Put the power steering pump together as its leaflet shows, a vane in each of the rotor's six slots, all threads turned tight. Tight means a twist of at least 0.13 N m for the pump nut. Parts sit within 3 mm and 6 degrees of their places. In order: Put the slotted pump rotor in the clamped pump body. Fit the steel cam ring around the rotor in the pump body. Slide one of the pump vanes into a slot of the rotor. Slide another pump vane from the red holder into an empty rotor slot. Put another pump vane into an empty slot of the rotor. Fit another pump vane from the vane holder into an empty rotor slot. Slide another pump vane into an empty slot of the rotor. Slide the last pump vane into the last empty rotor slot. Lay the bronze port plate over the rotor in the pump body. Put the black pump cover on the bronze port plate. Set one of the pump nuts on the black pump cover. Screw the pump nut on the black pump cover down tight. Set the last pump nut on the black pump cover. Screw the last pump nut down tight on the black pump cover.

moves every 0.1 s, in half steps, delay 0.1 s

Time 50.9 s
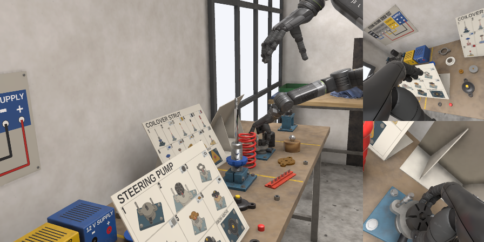C513 R589627652501600501412500548049t515515624i524579625m506578626r490543556l478542551e686557653 L575519506500600500600500505096t515512623i521394624m504394625r487393622l472396602e648517465

Rt500499500i500502500m500502500
Rt500498500i500503500m500503500
R503498500t500497500i500503500m500503500
R503498500t500494500i500505500m500506500r500499502l501498502
Rr500498506l501497504
Rr500499505l500499506
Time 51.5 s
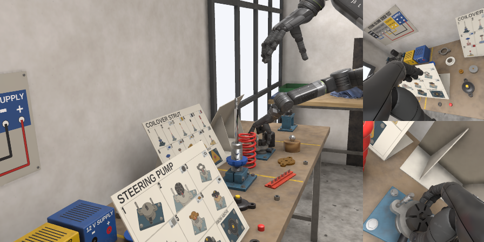C513 R589627652501600501412500547061t515509624i524585625m506585626r490541558l479540553e686557653 L575519506500600500600500505096t515512623i521394624m504394625r487393622l472396602e648517465

Rt500499500m500501500r500499503l500499506
R503490500r500500502l500499505
R503476500r500500502l500500506
R501454498r500500502l500500506
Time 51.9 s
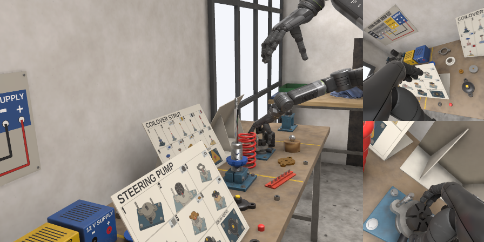C513 R590626652501600502412501548063t515508624i524586625m506586626r490541562l479538559e686557653 L575519506500600500600500505096t515512623i521394624m504394625r487393622l472396602e648517465

R497434495r500500502l500501502
R486420486499504502500t500494500i500506500m500505500r500500502l501500499
R467408471499510502500t500489500i500511500m500511500
R450398457500514500500t500487500i500513500m500513500r500499501l500500498e443482474
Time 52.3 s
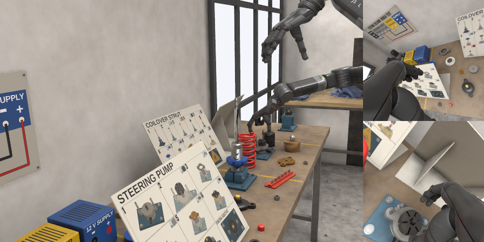C513 R588614651501600501413500549069t515505625i524589625m506589626r490541565l479539561e687554654 L576519506500600500600500505096t515512623i521394624m504394625r487393622l472396602e648517465

R435392447500518500500
R429388442500522500500i500504500l500500499
R426388439500522500500
R426384439500522500500
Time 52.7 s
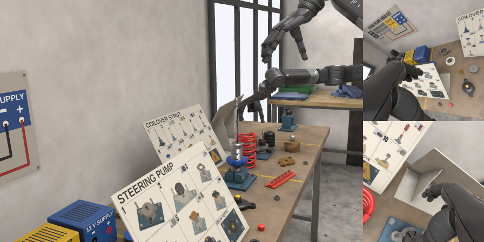C513 R575594641501600500420500560091t515494624i524600625m506600626r490540566l478539560e674551647 L575519506500600500600500505096t515512623i521394624m504394625r487393622l472396602e648517465

R427386440500522500500
R433396443502520501500
R443408450502518501500
R456430462502514501500
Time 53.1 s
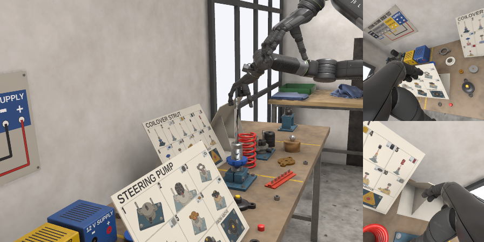C513 R561574630501600500429501570091t515494625i524600625m507600626r490540566l478539560e657543631 L575519506500600500600500505096t515512623i521394624m504394625r487393622l472396602e648517465

R472450474
R486472486502504501500
R495486493
hold
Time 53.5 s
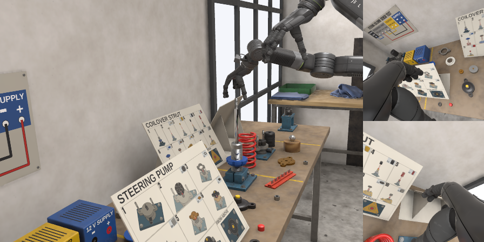C513 R556565626501600500433500574091t515494625i524600625m507600626r490540566l478539560e649536620 L575519506500600500600500505096t515512623i521394624m504394625r487393622l472396602e648517465

hold
hold
B502501501
B506503503
B513506505
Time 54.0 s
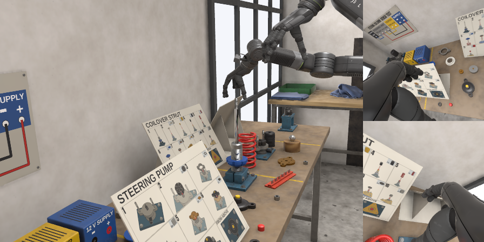C513 R555565625500600500433500574091t515494625i524600625m507600626r490540566l478539560e648536619 L575519506500600500600500505096t515512623i521394624m504394625r487393622l472396602e648517465

B520509508
B526512511
B532515514
B539519517
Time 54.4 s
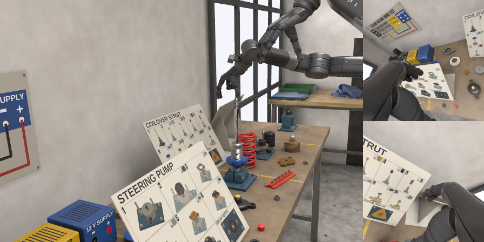C513 R546565617500600500431500572091t515494625i524600625m507600626r490540566l478539560e639536612 L569519499500600500600500507096t515512623i521394624m504394625r487393622l472396602e642517460

B544521519
B547523521
B551524522
B554526524
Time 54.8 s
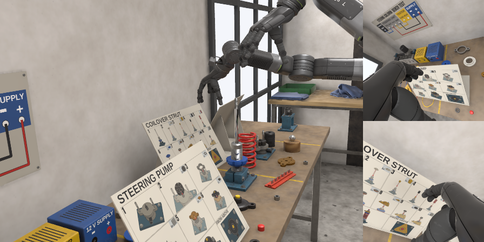C513 R523565597500600500427500569091t515494625i524600625m507600626r490540566l478539560e616536598 L552519480500600500599500513096t515512623i521394624m504394625r487393622l472396602e628517445

B556527525
B558528525
B559529526
B558528525
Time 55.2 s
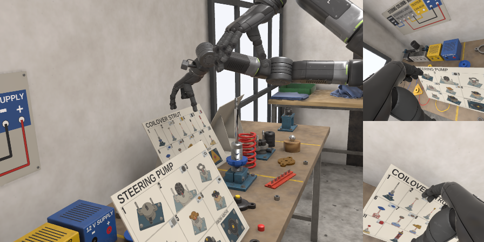C513 R495565570500600500422500563091t515494625i524600625m507600626r490540566l478539560e588536577 L533519455500600500598500520096t515512623i521394624m504394625r487393622l472396602e611517425

B557528525
B555527524
B553526523
B549523521
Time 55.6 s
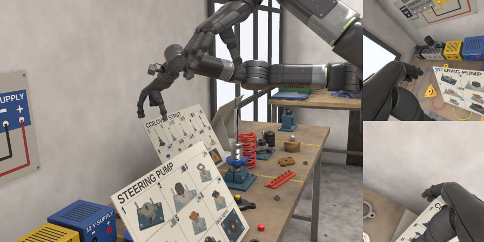C513 R466565535500600500417500556091t515494625i524600625m507600626r490540566l478539560e556536548 L513519423500600500596500528096t515512623i521394624m504394625r487393622l472396602e592517398

B545522520
B540519518
B535516515
B529513512
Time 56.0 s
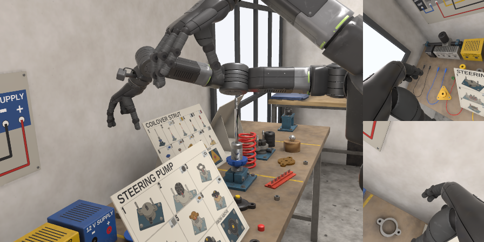C513 R450565512500600500415500552091t515494625i524600625m507600626r490540566l478539560e541536533 L502519403500600500594499533096t515512623i521394624m504394625r487393622l472396602e584517385

B523511510
B516508507
B509505504
hold
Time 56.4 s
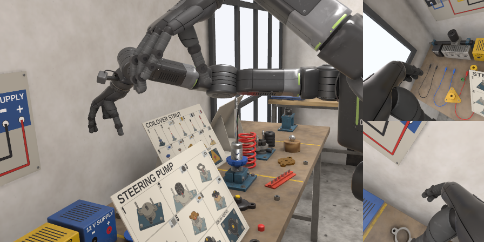C513 R440565498500600500413500549091t515494625i524600625m507600626r490540566l478539560e531536522 L496519391500600500593500536096t515512623i521394624m504394625r487393622l472396602e578517375

hold
hold
hold
hold
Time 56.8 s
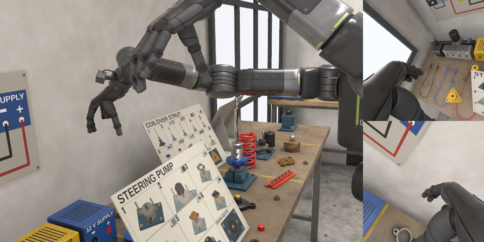C513 R440565498500600500413500549091t515494625i524600625m507600626r490540566l478539560e530536521 L497519391500600500593500536096t515512623i521394624m504394625r487393622l472396602e578517374

hold
hold
hold
hold
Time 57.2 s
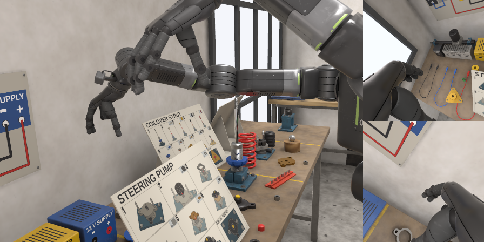C513 R440565497500600500413500549091t515494625i524600625m507600626r490540566l478539560e530536520 L496519390500600500593500536096t515512623i521394624m504394625r487393622l472396602e578517374

hold
hold
R505512504500498500500
R508532512
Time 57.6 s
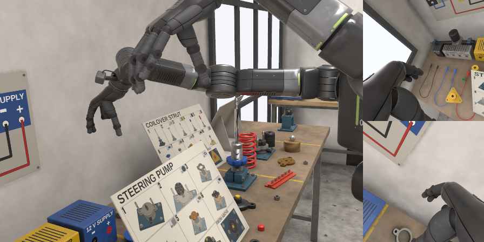C513 R440565497500600500413500549091t515494625i524600625m507600626r490540566l478539560e530536520 L496519390500600500593500536096t515512623i521394624m504394625r487393622l472396602e578517374

R514566527500494500500
R518592538500492500500
R520614548500488500500
R521622551500488500500
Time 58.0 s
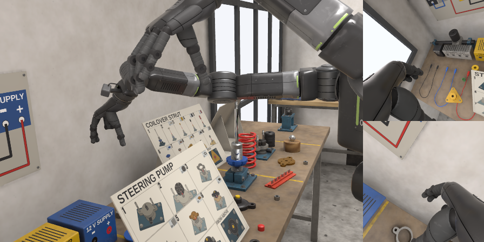C513 R441576502500600501411500546091t515494625i524600625m507600626r490540566l478539560e532543528 L496519390500600500593500536096t515512623i521394624m504394625r487393622l472396602e578517374

R521626551499488502500e530554561
R522626549499488502500
R522624549500488500500
R522618546500488500500
